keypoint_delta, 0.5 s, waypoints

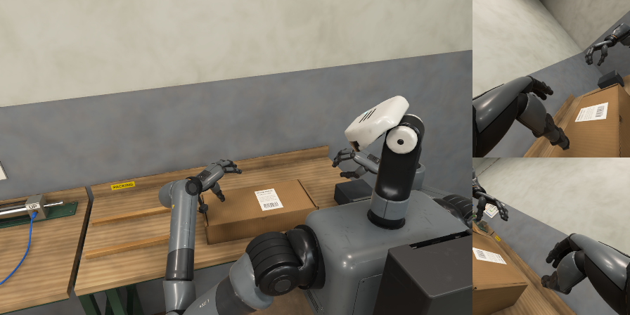R 333 625 976, -60 64 47, -51 -77 39, 26, tips 17 25 123, 25 68 125, 6 68 125, -14 68 121. L -56 625 910, 46 73 51, -49 68 -54, 90, tips 17 7 124, 28 -100 125, 6 -100 125, -17 -100 121. Base. Camera 1688, -3 50 87, 100 5 0

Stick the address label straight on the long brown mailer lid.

R500500500t500500500i500500500m500499499r500500500 L421481478492501499488505507t500500500i499500500m500500500r500500500 B500500500
